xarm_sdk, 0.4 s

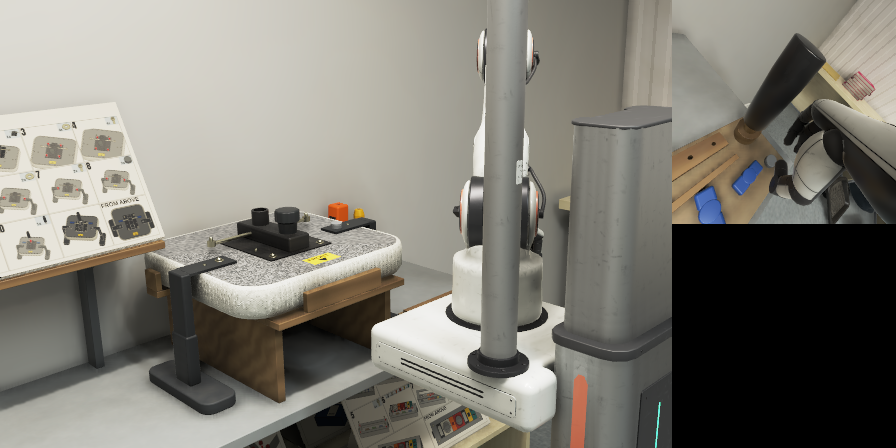R 428 -549 61, 2 -4 -100, 35 -94 5, 17, tips 24 39 154, 24 94 157, 9 61 105, -14 57 94, -30 55 85. Base. Camera -692 1026 748, 72 -64 -27, -67 -74 -3
arm.set_servo_cartesian([427.6, -548.9, 61.0, 177.4, 0.0, 20.2])
arm.set_gripper_position(107)
arm.move_thumb(23.9, 39.1, 154.5)
arm.move_index(24.2, 93.7, 156.7)
arm.move_middle(9.0, 61.5, 105.4)
arm.move_ring(-14.3, 56.9, 93.9)
arm.move_little(-30.1, 55.3, 84.7)
base.move(0.0, 0.0, 0.0)

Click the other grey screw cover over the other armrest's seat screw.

arm.set_servo_cartesian([428.4, -548.9, 28.6, 177.4, 0.0, 20.2])
arm.set_gripper_position(108)
arm.move_thumb(24.0, 39.2, 154.5)
arm.move_index(24.3, 93.3, 155.9)
arm.move_middle(8.9, 61.5, 105.5)
arm.move_ring(-14.4, 56.9, 93.9)
arm.move_little(-30.0, 54.9, 84.4)
base.move(0.1, -0.1, 0.0)
